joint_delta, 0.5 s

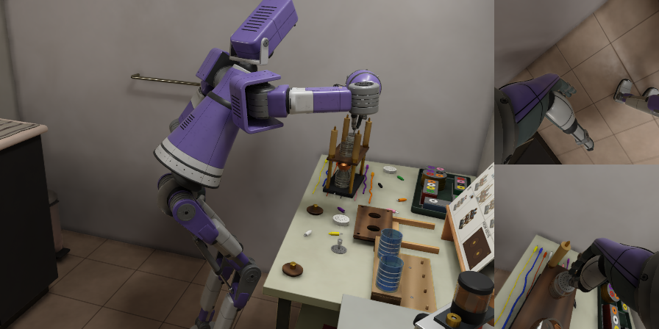R joints 126 37 -95 101 78 -56 33, 564 -38 1007, 0 0 -100, 81 59 0, 5, tips 15 34 124, 25 53 125, 6 54 125, -11 43 56. L joints -4 24 13 63 44 -59 20, 17 366 485, -53 -61 -59, -30 -52 80, 96, tips 15 12 123, 21 -106 124, 4 -106 125, -13 -107 122. Torso joints 407. Base. Camera -553 -1482 1512, 38 85 -37, 92 -39 5

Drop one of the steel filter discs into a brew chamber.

R503506488515480511515495t501511496i498493497m499495498r500500500 B500500500
